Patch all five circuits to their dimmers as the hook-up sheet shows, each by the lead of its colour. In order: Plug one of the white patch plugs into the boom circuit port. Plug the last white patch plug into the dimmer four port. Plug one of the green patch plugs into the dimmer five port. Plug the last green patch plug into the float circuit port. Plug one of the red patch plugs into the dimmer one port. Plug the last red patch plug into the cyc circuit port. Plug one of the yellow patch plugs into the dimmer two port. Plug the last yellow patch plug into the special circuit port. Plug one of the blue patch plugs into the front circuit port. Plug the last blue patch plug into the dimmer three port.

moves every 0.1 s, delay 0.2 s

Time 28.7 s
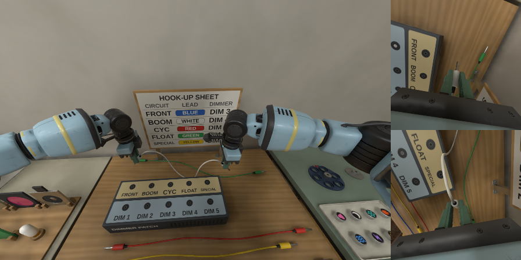C537 R526612338495600505498495600015e597549303 L431616349506600504488496599015e385550286

R464494473499504517500 L518492478502496483500
R464493473498504517500 L518493478502497484500
R465494474498504518500 L518493478502497483500
R467497476499504518500 L516496481502496483500
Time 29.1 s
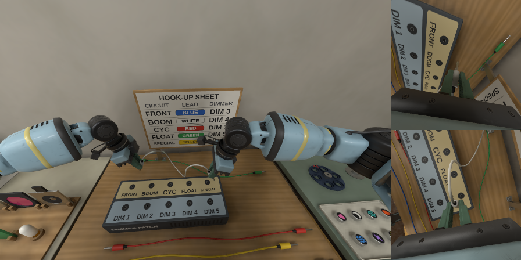C537 R509609326470595504505497600015e599552301 L439612339530595508481497598015e375553277

R470501477500504517500 L514500485502496484500
R475506481501503515500 L511506489502497486500e488509483
R481511486501503512500e502517496 L507511493503497488500e491509486
R488515491501502508500e501513496 L504514496502498492500
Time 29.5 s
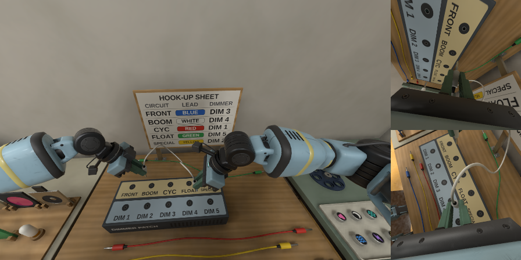C537 R497608317450586506511500599015e600560300 L445611332549586513476499597015e367557268

R494514496e500511497 L502514498501499496500
R498510498500500501500e500507498 L501510500
L500505500
hold
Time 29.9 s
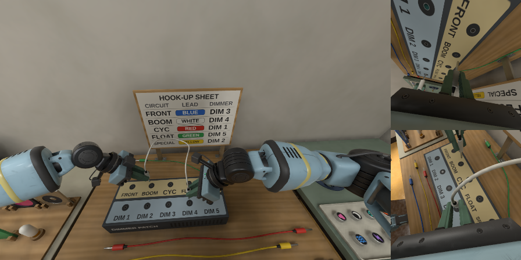C537 R491614312439579508514500599015e600566298 L447617330559579517473500596015e365561263

hold
hold
hold
hold
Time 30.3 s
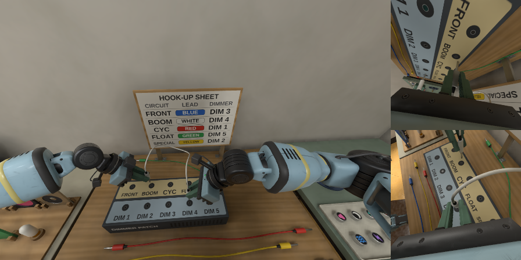C537 R491614312439579508514500599015e600567298 L447618330559579517473500596015e365561264

hold
hold
hold
R501503498 L502502497
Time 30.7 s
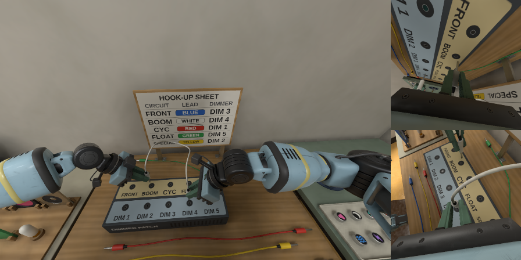C537 R491614312439579508514500599015e600567298 L447618330559579517473500596015e365561263

R502506496 L504505495
R502507496 L503507496
R501507499 L501507498
R500508500 L500508499
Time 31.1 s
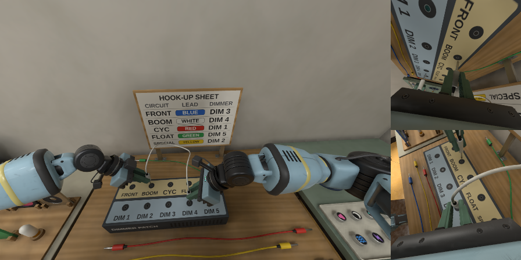C537 R491616311439579508514500599015e601567298 L448619329559579517473500596015e365562263

R499508500 L500508500
R500507500 L500508501
R500507500 L500507500
hold
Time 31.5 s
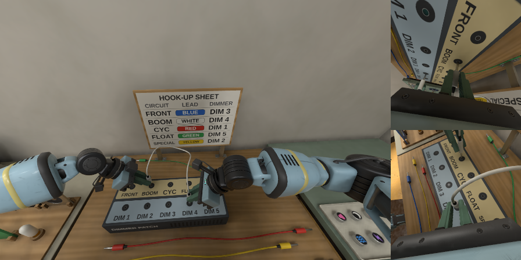C537 R491619311439579508514500599015e601569297 L449622328559579517473500596015e365563263

R500502501
L499500500
hold
hold
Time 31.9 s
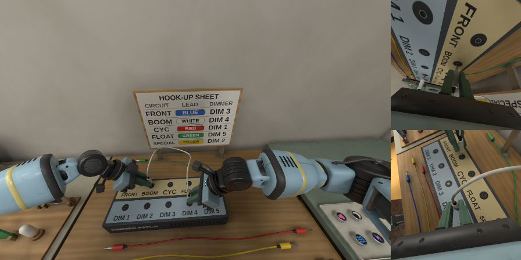C537 R491621311439579508514500599014e600570297 L449624328559579517473500596015e365564263

R500507501 L500508500
R500514501 L500515500
R500518501 L499517500
R500517501 L499518500
R500518501 L500520500
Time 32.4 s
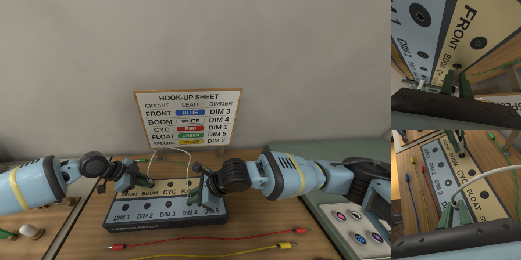C537 R491623311439579508514500599014e600572297 L449626329559579517473499596015e366566264

R500515501 L500517500
L500512500
hold
hold
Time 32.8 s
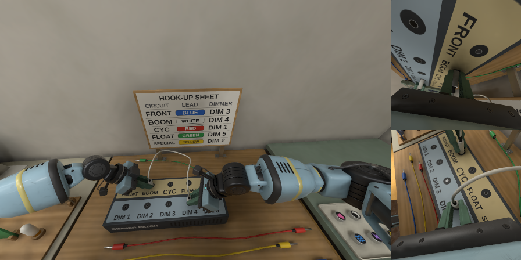C537 R491626312438578509513499599014e600574296 L448630329560578518473499596015e366567264

R500505501 L500505500
R500499501 L500499500
R500498501 L500498500
hold
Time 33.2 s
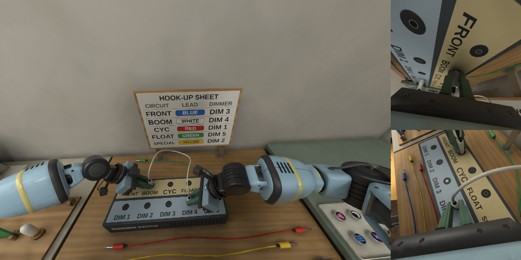C537 R491626311438578509513500599014e601574296 L448629329560578518473499596015e366567264

hold
hold
hold
R501498501500500500516 L499498500500500500540
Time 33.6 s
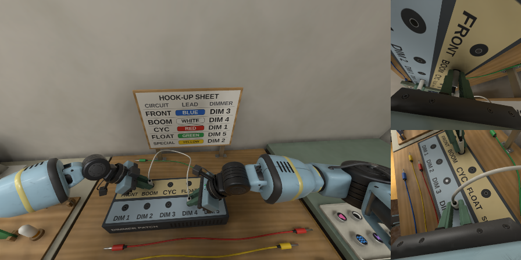C537 R491626311439579508514500599014e600573296 L449629328559579517473500596015e366567263

R501499501 L500499500500500500540
R500503499 L500502499500500500540
L500504499500500500540
L500502500500500500540
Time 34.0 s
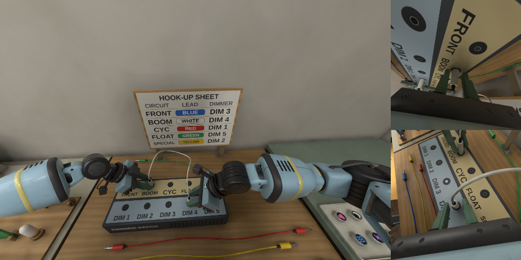C537 R491626311439579508514500599030e600573296 L449628329559579517473500596036e366567264

L500501500500500500540
R502498500 L499499499500500500531
R506491499500500499500 L494491498500500501500
R510482498500500497500 L490481497500501503500
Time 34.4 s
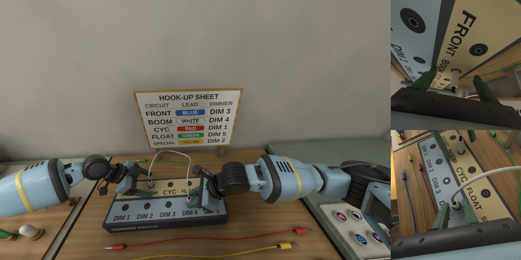C537 R491626311439579508514500599030e600574296 L449629329559579517473499596093e366567264

R512471497500499493500e504474506 L487469496502504507500e493479497
R514463497500498489500e499466510 L487461495503506510500e494474499
R512460498500498486500e492463513 L489459496503508513500
R511463500500498484500 L492462498503509515500
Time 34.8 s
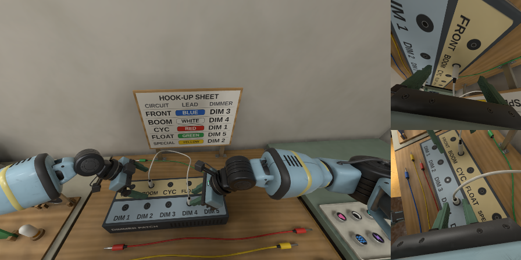C537 R495618310443582508513499599030e602567297 L445621327555582517475497597110e364562262

R517468506501497483500 L491465504504509516500
R526474512500497483500 L487469511504508516500
R534481519500498484500 L478477523504508515500
R540488524500498485500 L471486534504509515500
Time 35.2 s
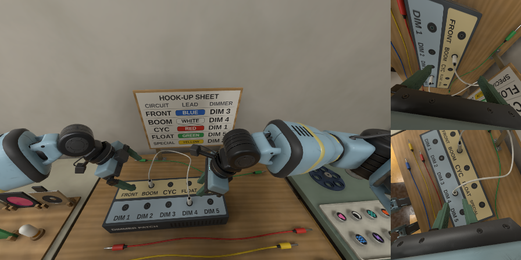C537 R501602311463593507509496599030e599552302 L440604327539591516489487599110e364552265

R543491526500498486500 L467491540503508515500e513488517
R544491527500498486500e510485493 L466491541504508515500e514487517
R544491526500498485500e506485495 L466490541504508515500
R543492526501498485500e504488496 L465491541504508515500
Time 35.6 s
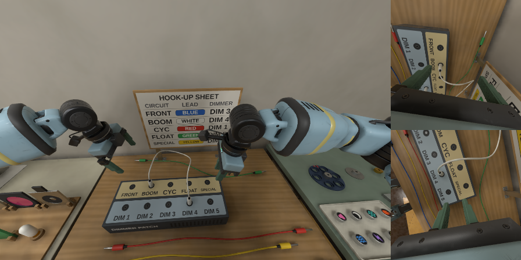C537 R518595320485599506505495600030e602544300 L429596340519597517506481598110e369546271

R542500525501497484500e502493498 L467494539504508515500
R539508524501497484500e499497500 L470497536505508515500
R535518521500498483500e496502503 L479509526505508516500
R531525518501498483500e491505506 L488521515505509516500
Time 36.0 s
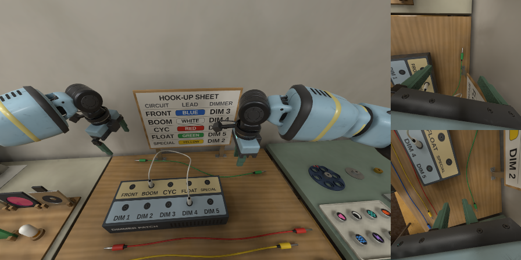C537 R537593332507600506499494600030e604539298 L414592358500598521523479595110e376542279

R529529517501498483500 L494530507504509516500
R529528518501498483500 L496530505505508515500
R529529517500497483500 L497532504505508515500
R528529518501497483500 L497531503504509515500
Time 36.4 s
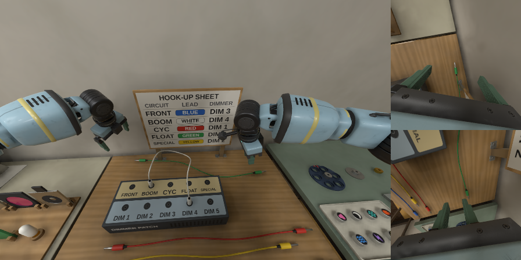C537 R552602340532595507495494600030e602540300 L407599366480594529540481590110e381543283

R528528518501498483500 L498531503504509515500
R528528517501498483500 L497531504504508515500
R527531516501497484500 L498533504504508515500e510512507
R526533516501497484500 L498534503504508515500
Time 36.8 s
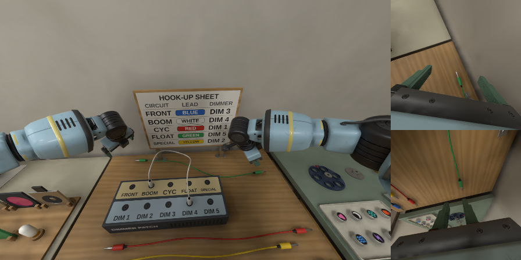C537 R565615348555583509490497599030e596546303 L406613367464585538555486582110e383548284

R521533513500498487500e481518506 L498534503504508514500
R515529510500498490500 L498532502503506511500
R510522507501499492500 L499526501503504508500
R507517504501499495500 L499519500502503506500
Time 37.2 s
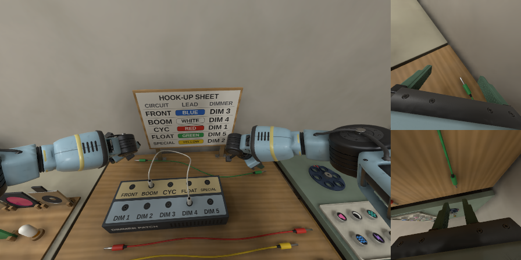C537 R576629354572568511485499599030e589554306 L405628369452573548567496574110e387555287

R504508502 L500509501
L500503500500501501500
R500500500500500500500
hold
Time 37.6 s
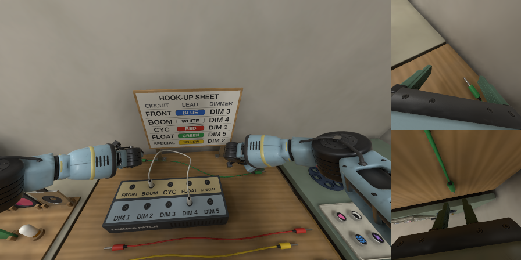C537 R580636357578562513484500599030e585559307 L404636369448567553571500570110e391561289

hold
R500506499 L503505504
R500512498500501499500 L505511508
R500515499 L509515508
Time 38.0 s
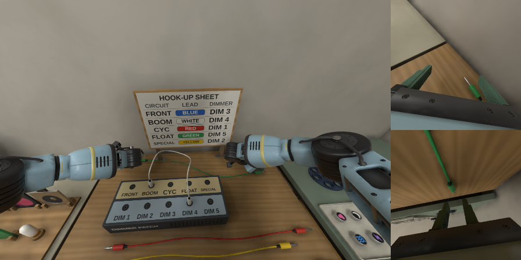C537 R580636357578562513484500599030e585559307 L404637369448567553572500570110e391561289

R500515500 L511515507
R500515500 L513515504
R500515500 L513514501
R500513500 L510512500
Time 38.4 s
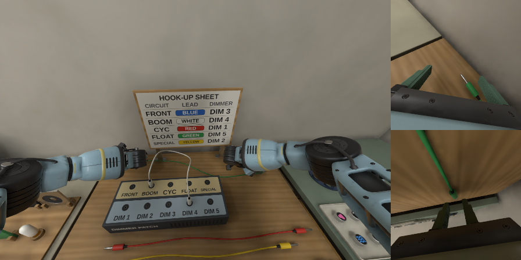C537 R580642356578561512485500599030e582564306 L408643372448567553571500570110e397565291

R500509500 L507509500
R500505500 L503505500
hold
hold
